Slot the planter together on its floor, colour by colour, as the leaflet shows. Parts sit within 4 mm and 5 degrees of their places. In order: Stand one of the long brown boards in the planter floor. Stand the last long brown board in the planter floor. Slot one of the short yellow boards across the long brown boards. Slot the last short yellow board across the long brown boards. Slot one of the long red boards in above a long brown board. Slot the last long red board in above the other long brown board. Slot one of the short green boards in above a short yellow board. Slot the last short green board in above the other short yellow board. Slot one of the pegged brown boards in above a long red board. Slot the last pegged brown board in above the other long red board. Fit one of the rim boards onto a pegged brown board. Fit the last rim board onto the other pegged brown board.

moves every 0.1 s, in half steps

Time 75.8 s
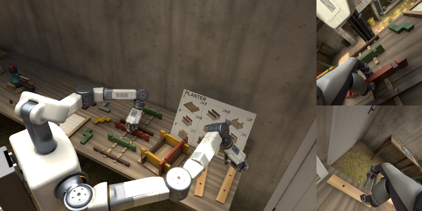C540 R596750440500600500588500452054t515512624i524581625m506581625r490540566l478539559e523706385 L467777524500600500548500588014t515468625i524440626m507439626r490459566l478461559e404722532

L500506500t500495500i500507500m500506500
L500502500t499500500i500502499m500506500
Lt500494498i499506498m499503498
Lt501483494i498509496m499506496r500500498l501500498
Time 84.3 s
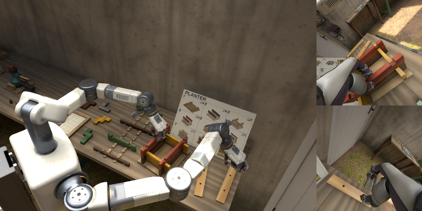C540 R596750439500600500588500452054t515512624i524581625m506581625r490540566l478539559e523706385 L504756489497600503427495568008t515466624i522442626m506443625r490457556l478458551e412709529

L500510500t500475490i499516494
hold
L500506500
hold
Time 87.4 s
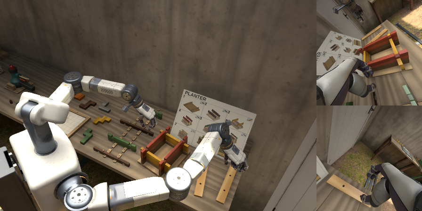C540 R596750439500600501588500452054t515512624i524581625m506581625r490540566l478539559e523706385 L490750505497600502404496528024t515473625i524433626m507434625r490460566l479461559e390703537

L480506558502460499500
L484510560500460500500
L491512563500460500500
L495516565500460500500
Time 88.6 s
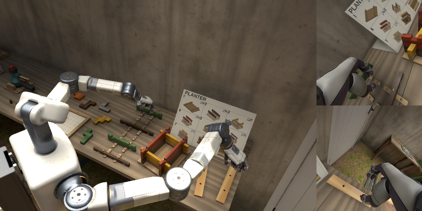C540 R596750439500600500588500452054t515512624i524581625m506581625r490540566l478539559e523706385 L489761544498600500414499449024t515473625i524433626m507434625r490460566l479461559e386705538

L507526569500460500500
L507526569502460499500
L507526569502460499500
L507524569502460499500
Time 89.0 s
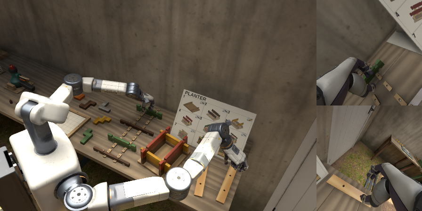C540 R596750440500600500588500452054t515512624i524581625m506581625r490540566l478539559e523706385 L490766557499600500431499428024t515473625i524433626m507434625r490460566l479461559e391708537

L507524569502460499500
L507520559502466499500
L505516545502474499500
L503508525500484500500
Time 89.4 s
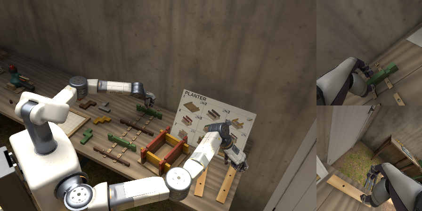C540 R596750440500600500588500452054t515512624i524581625m506581625r490540566l478539559e523706385 L492770569500600500449499414024t515473625i524433626m507434625r490460566l479461559e397710536

hold
L501500502
L500500500
hold
L500508500
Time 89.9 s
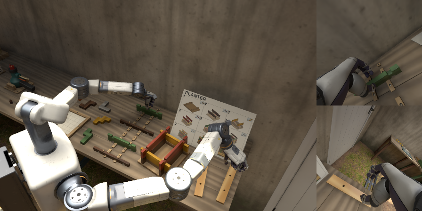C540 R596750440500600500588500452054t515512624i524581625m506581625r490540566l478539559e523706385 L492770570499600500452499412024t515473625i524433626m507434625r490460566l479461559e398711535

L500520500e502502499
L500532500502500499500t500494500i500506500m499504501e502506499
L502536499
L500530500t500494500i500506500m500505500
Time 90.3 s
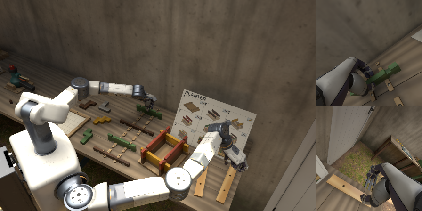C540 R596750439500600500588500452054t515512624i524581625m506581625r490540566l478539559e523706385 L492774570500600500452500412019t515470625i524436626m506435626r490460566l479461559e399712535

L500516500t500495500i500506500m500506500
L498506501t500495500i500506500m500506500
L500502500t500500499i499501500m500506500
Lt501493497i499504498m500503498
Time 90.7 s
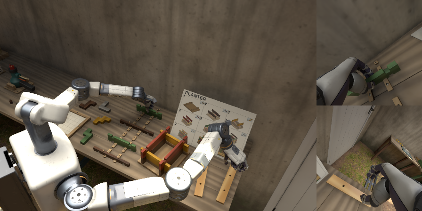C540 R596750439500600501588500452054t515512624i524581625m506581625r490540566l478539559e523706385 L492777570500600500452500412011t515467625i524441626m506441626r490460566l479461559e399713535

Lt502482494i498508497m500506496r500500498l500499498
Lt503473490i498512495m499509494r500500497l501500497
L500498500t503472489i497513495m499511494l501499497
L500482500t503474490r500500497l501499498
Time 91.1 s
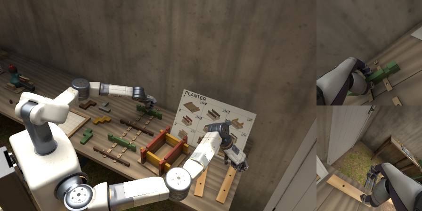C540 R596750439500600501588500452054t515512624i524581625m506581625r490540566l478539559e523706385 L492777570500600500452500412008t515465624i524442626m506441625r490460563l479461556e399713535

L500464497r500500497l501500498
L510440480500502500500i498514495l500500498
L520426459500504500500r500500497l500500498
L534420437500506500500
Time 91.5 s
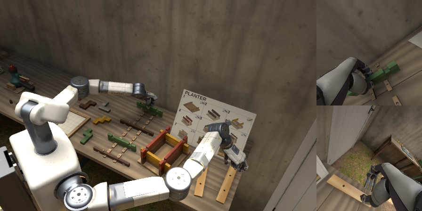C540 R596750440500600500588500452054t515512624i524581625m506581625r490540566l478539559e523706385 L493770568500600500452500412008t515465624i524442626m506441625r490460561l479460554e399709535

Re500498500 L540426422500506500500r500499497l500499498e527462490
L546430413500506500500e540460487
L547430410500506500500
L545436409500506500500r500499498l500499499
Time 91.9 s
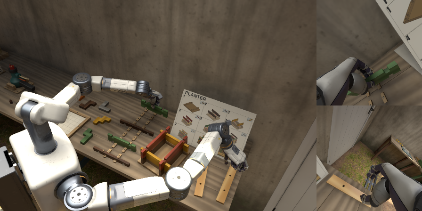C540 R596750440500600500588500452054t515512624i524581625m506581625r490540566l478539559e523706385 L502753551500600501448501415008t515465624i524442626m506441625r490459557l478459552e405702533

L547442408500506500500
L549450404498506501500e555470471
L551460400498508501500r499498499
L553472398500508500500
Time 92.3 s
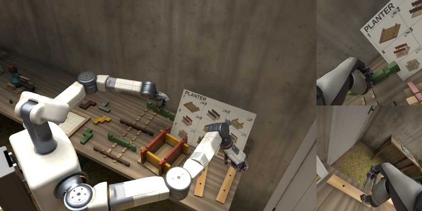C540 R596750440500600500588500452054t515512624i524581625m506581625r490540566l478539559e523706385 L511743532500600500444500417008t515465624i524442626m506441625r490458556l478458551e415697527

L553482396500506500500
L554492393500506500500e562490453
L553498396500506500500e566494448
L551504400500506500500e562496446
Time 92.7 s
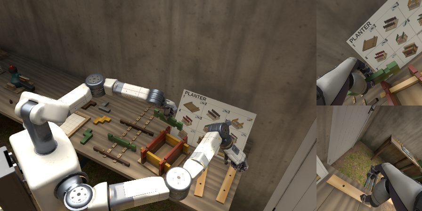C540 R596750440500600500588500452054t515512624i524581625m506581625r490540566l478539559e523706385 L521741511500600501441500420008t515465624i524442626m506441625r489457556l478458551e427695518

L547506408500506500500e558504447
L534518431e538508461
L519526462e521510478
L507522485e509508491
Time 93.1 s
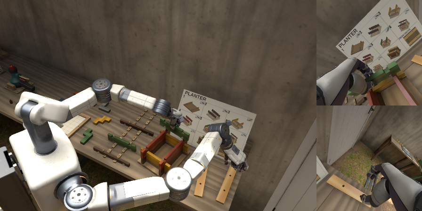C540 R596750439500600501588500452054t515512624i524581625m506581625r490540566l478539559e523706385 L528744497500600501438501421008t515465624i524442626m506441625r489457556l478458551e436696510

L502508496499502498500
L500500500
hold
hold
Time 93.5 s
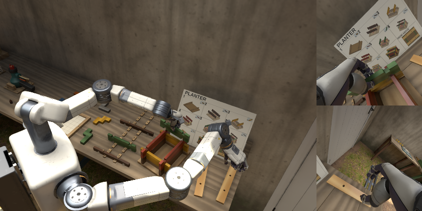C540 R596750440500600500588500452054t515512624i524581625m506581625r490540566l478539559e523706385 L528745496500600500438501422008t515465624i524442626m506441625r489457556l478458551e436697510

L500502500500498497500
L498504501499496496500
L500506500502496499500
L503506498505498504500
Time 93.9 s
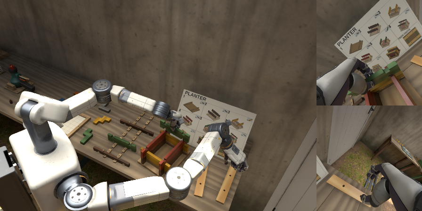C540 R596750440500600500588500452054t515512624i524581625m506581625r490540566l478539559e523706385 L528746496502600501439502420008t515465624i524442626m506441625r489457556l478458551e436697510

L505510497506500505500
L503514498
L500520500502500503500
L500520500
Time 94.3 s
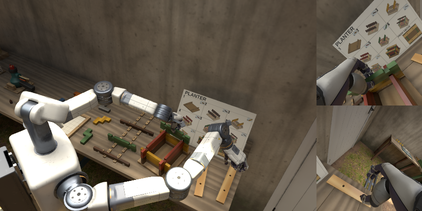C540 R596750439500600500588500452054t515512624i524581625m506581625r490540566l478539559e523706385 L529749496499600504439502421008t515465624i524442626m506441625r489457556l478458551e437698509

L502514499500500500500
L503508498
L502506499498500497500
L500506500497500495500
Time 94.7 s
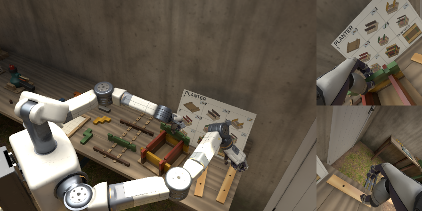C540 R596750439500600501588500452054t515512624i524581625m506581625r490540566l478539559e523706385 L529750496500600503439503420008t515465624i524442626m506441625r489457556l478458551e438699508

L498506501495500493500
L498506501495500493500
hold
hold
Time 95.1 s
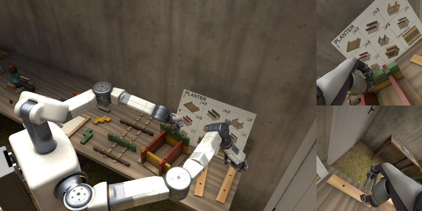C540 R596750439500600500588500452054t515512624i524581625m506581625r490540566l478539559e523706385 L529751496504600501440503420008t514465624i524442626m506441625r489457556l478458551e436700511

hold
L502502499
L503500498
L505502497498498501500
L504504495
L504504495
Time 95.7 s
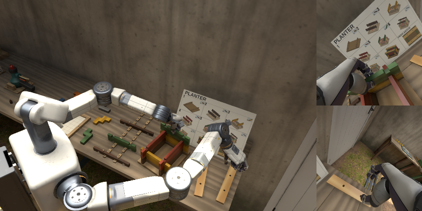C540 R596749439500600500588500452054t515512624i524581625m506581625r490540566l478539559e523706385 L529751496503600500440502420008t514465624i524442626m506441625r489457556l478458551e436700510

L504506495
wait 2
L500502500500500500500
L497500502
L497502502500498500500
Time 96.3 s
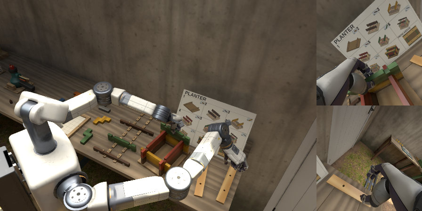C540 R596750439500600500588500452054t515512624i524581625m506581625r490540566l478539559e523706385 L529751496504600500440502420008t514465624i524442626m506441625r489457556l478458551e436700510

L497502502
L497504502
L497504502
L497502502
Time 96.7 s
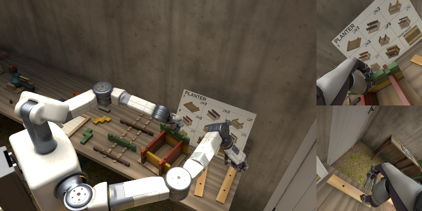C540 R596750439500600501588500452054t515512624i524581625m506581625r490540566l478539559e523706385 L529751496504600500441502419008t515465624i524442626m506441625r489457556l478458551e436701511

hold
hold
L502502499
L503504498
L503512498
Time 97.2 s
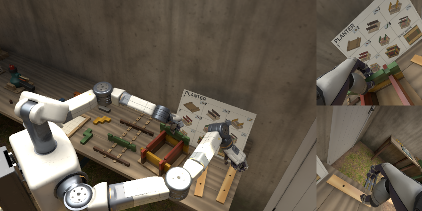C540 R596750440500600500588500452054t515512624i524581625m506581625r490540566l478539559e523706385 L529751496504600500441502419008t514465624i524442626m506441625r489457556l478458551e436701510

L502520499
L502526499
L502524499
L502518499
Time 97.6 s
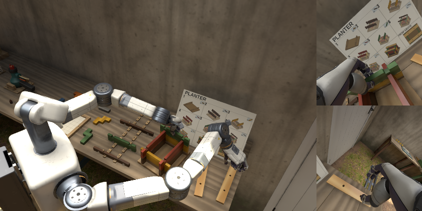C540 R596749439500600501588500452054t515512624i524581625m506581625r490540566l478539559e523706385 L529754496504600500441503419008t514465624i524442626m506441625r489457556l478458551e436702510

hold
Lt505475490i497515494m499511495
L502514499
hold
L503510498
L507506495e505494494
L508502494
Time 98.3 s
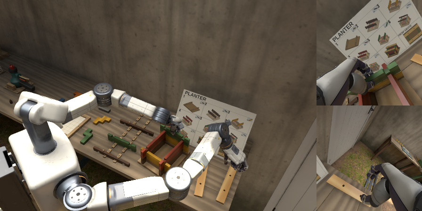C540 R595749439500600501588500452054t515512624i524581625m506581625r490540566l478539559e523706385 L529754496504600500441503419008t514465624i524442626m506441625r489457556l478458551e436702510

L509502491
L509506491
L507512493
L505514494
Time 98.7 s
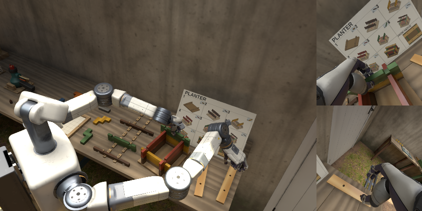C540 R595749440500600500588500452054t515512624i524581625m506581625r490540566l478539559e523706385 L530754496504600501442503419008t514465624i524442626m506441625r489457556l478458551e437702509

hold
L502514499
L498514501
L495514503
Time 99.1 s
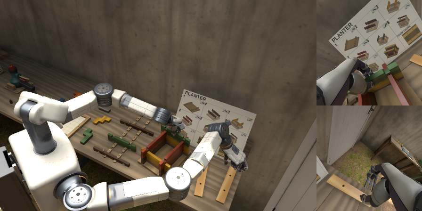C540 R596749439500600501588500452054t515512624i524581625m506581625r490540566l478539559e523706385 L530754495504600501441503419008t514465624i524442626m506441625r489457556l478458551e437702509

hold
hold
hold
L500508500t503487496i498508497m500506498
L500502500500500500500t499500500i500501500m500501500
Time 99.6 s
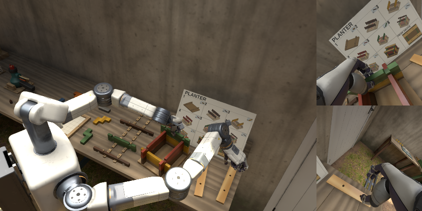C540 R596749439500600501588500452054t515512624i524581625m506581625r490540566l478539559e523706385 L529754496504600500441503419008t515465624i525442626m506441625r489457556l478458551e437702510

L502500499t500502500i500498500m500498500
L500496500t500504500i500496500m500496500
L500482500t501508500i501489500m500491500r500501502l500501501
L496462501t501501500i500497500m500498500l500500503
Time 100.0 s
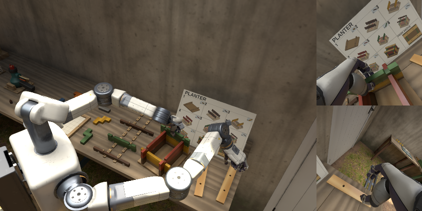C540 R596750440500600500588500452054t515512624i524581625m506581625r490540566l478539559e523706385 L529753496504600500441503419018t515470625i525437626m506436625r490457556l478458551e436701510

L471448501t500503500i499496500m500497500r500502506l501502505
L442448505500498500500r500501504l500501503
L411466507500496503500l500500503e441470552
L391488509500494503500t500501500r501502503l501501503
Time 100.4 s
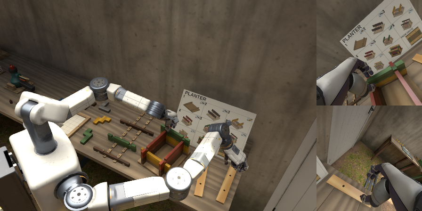C540 R596750439500600501588500452054t515512624i524581625m506581625r490540566l478539559e523706385 L520744496504600501442503418024t515472625i524433626m506434625r490459561l478460556e430696516

L381508509500494503500r501502504
L381518509500494503500r500501503l501501503
L381526509498494504500r500500502
L383534508498494504500e420512547
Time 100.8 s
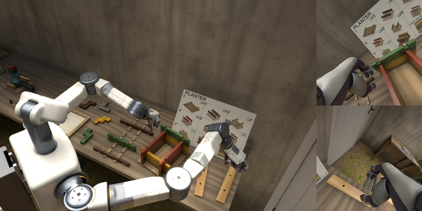C540 R596750439500600501588500452054t515512624i524581625m506581625r490540566l478539559e523706385 L497746498503600501445502416024t515473625i524433626m506433625r490460565l479461559e415696527

L384544509500494503500r500499501e420516542
L388552508500494503500e424518535
L393560508498494504500
L397562507498494504500
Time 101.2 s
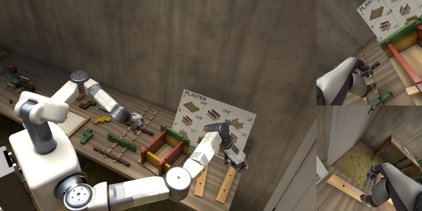C540 R596750439500600500588500452054t515512624i524581625m506581625r490540566l478539559e523706385 L475756500502600500449501414024t515473625i524433626m506433625r490460566l479461560e400700535

L404564507500496503500
L411564507500496503500
L430552505500496503500
L452536502
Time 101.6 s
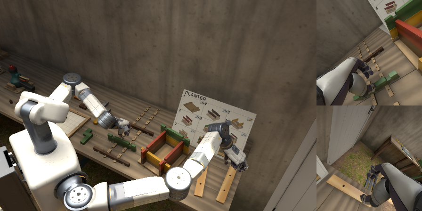C540 R596749440500600501588500452054t515512624i524581625m506581625r490540566l478539559e523706385 L457767501501600500451500413024t515473625i524433626m506433625r490460566l479461560e387707538

L477520502e486504500
hold
hold
hold
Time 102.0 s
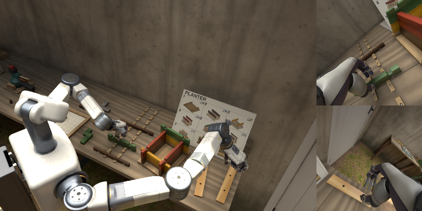C540 R596750439500600501588500452054t515512624i524581625m506581625r490540566l478539559e523705385 L454770502500600500452500412024t515473625i524433626m506433625r490460566l479461560e385707538

L500500500
L500508500
L502522499
L502532499t500494500i500507500m500505500
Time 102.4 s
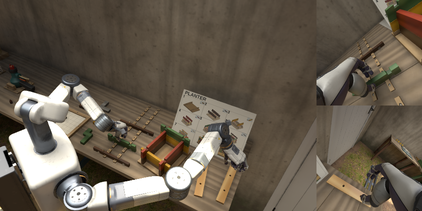C540 R596750439500600500588500452054t515512624i524581625m506581625r490540566l478539559e523705385 L454773501500600500452500412024t515473625i524433626m506433625r490460566l479461560e385709538

L500536500
L500530500i500507500m500505500
L500518500t500495500i500507500m500505500
Lt500495500i500503500m500505500
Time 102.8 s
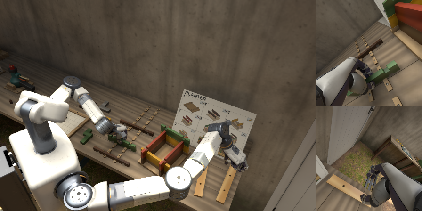C540 R596750440500600500588500452054t515512624i524581625m506581625r490540566l478539559e523705385 L455777502500600500452500412011t515467625i524441627m506440626r490460566l479461560e386712538

Lt500500499i500502499m500505500
Lt501493498i499507498m500502499
Lt502483494i498511496m500506496r500500498l500500498
Lt503473490i497514495m500509495r500500497
